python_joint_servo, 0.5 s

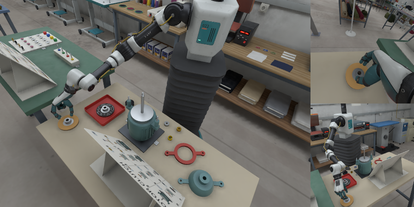R joints 9 47 64 31 -42 55, 453 -652 72, 28 17 -94, 51 -86 -1, 44, tips 15 17 125, 24 76 126, 6 76 125, -10 40 66, -21 39 59. Torso joints 374. Base. Camera 897 -103 770, -69 -10 -71, -22 97 8
arm.servo_j([0.162, 0.828, 1.118, 0.549, -0.730, 0.963])
arm.gripper.move(0.044)
arm.move_thumb(0.015, 0.017, 0.125)
arm.move_index(0.024, 0.076, 0.126)
arm.move_middle(0.006, 0.076, 0.125)
arm.move_ring(-0.010, 0.040, 0.066)
arm.move_little(-0.021, 0.039, 0.059)
torso.move(0.374)
base.move(0.000, 0.000, 0.000)

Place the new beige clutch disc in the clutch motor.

arm.servo_j([0.196, 0.796, 1.049, 0.524, -0.696, 0.932])
arm.move_middle(0.006, 0.077, 0.125)
